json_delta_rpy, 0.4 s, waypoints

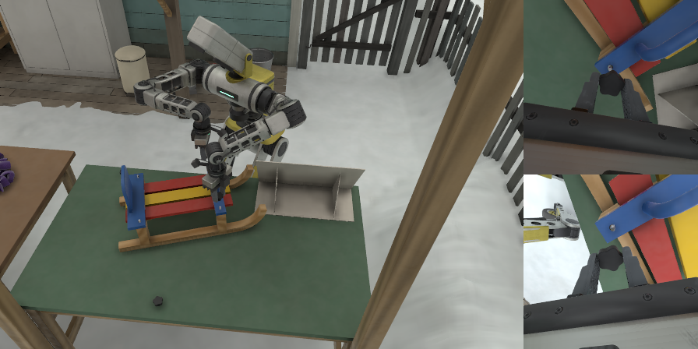R 326 49 203, 0 -1 -100, 84 54 0, 33. L 474 256 210, 0 0 -100, -100 -2 0, 32. Base. Camera 1222 979 1318, -59 -42 -69, -60 80 2

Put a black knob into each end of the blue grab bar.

{"right": {"position": {"x": -7.5, "y": 23.2, "z": 7.8}, "rotation": {"roll": 0.3, "pitch": -0.2, "yaw": 6.1}, "grip": 0.21}, "left": {"position": {"x": -0.3, "y": 1.1, "z": 0.0}, "rotation": {"roll": 0.0, "pitch": -0.1, "yaw": 0.1}, "grip": 0.20}}
